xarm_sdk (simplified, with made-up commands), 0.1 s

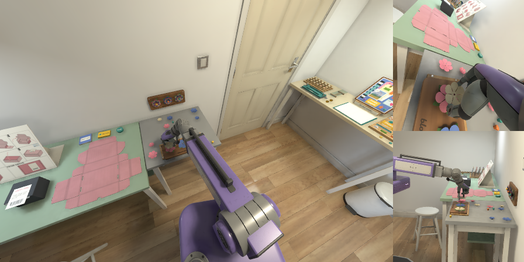R 552 272 67, 0 0 -100, 30 95 0, 28, tips 15 12 122, 15 76 123, 7 35 84, -8 31 76, -18 31 68. Base. Camera 31 160 816, 63 -10 -77, -15 -99 0
arm.set_servo_cartesian([552.3, 271.8, 67.3, -179.8, 0.1, 162.4])
arm.set_gripper_position(257)
arm.move_thumb(14.9, 12.3, 122.3)
arm.move_index(15.3, 75.6, 122.9)
arm.move_middle(6.7, 35.1, 84.1)
arm.move_ring(-8.4, 30.6, 76.0)
arm.move_little(-17.6, 31.5, 68.4)
base.move(0.0, 0.0, 0.0)

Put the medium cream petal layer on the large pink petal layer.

arm.set_servo_cartesian([550.5, 271.1, 58.4, -179.7, 0.2, 162.2])
arm.set_gripper_position(245)
arm.move_thumb(14.8, 12.2, 121.9)
arm.move_index(15.3, 74.7, 122.7)
arm.move_middle(6.7, 35.3, 84.9)
arm.move_ring(-8.5, 30.2, 74.8)
arm.move_little(-17.4, 31.9, 69.3)
base.move(-0.2, -0.2, 0.0)
